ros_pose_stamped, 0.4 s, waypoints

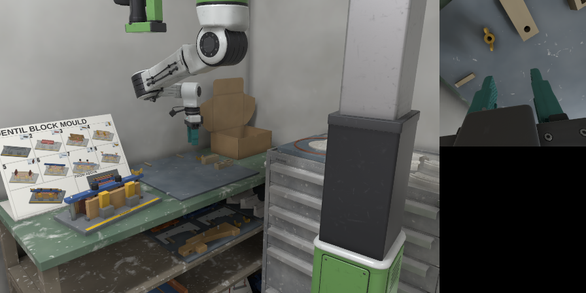R 760 -335 113, -1 1 -100, -87 49 1, 46. Base. Camera -297 795 515, 60 -75 -27, -78 -62 0
pose: {position: {x: 0.7603, y: -0.3350, z: 0.1127}, orientation: {x: 0.504, y: -0.864, z: -0.006, w: 0.003}}
gripper: {position: 0.0459}
base: {forward: 0.0000, left: 0.0000, turn_left: 0.000}

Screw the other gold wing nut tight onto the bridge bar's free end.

pose: {position: {x: 0.7687, y: -0.3843, z: 0.0536}, orientation: {x: 0.526, y: -0.850, z: 0.001, w: -0.002}}
base: {forward: 0.0000, left: 0.0001, turn_left: 0.000}
